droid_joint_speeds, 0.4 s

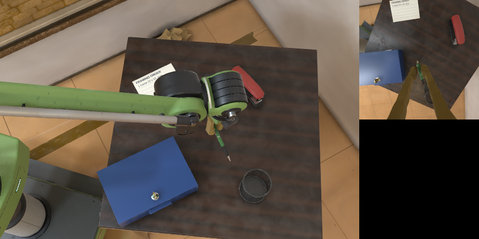R joints -27 28 123 4 91 -112, 674 348 203, -6 6 -100, 65 76 0, 10. Torso joints 176. Camera 719 -45 1255, -13 34 -93, 96 29 -2

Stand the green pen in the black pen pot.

[0.34, 0.21, -0.17, 0.61, 0.26, -0.07, 1.00, 0.000]
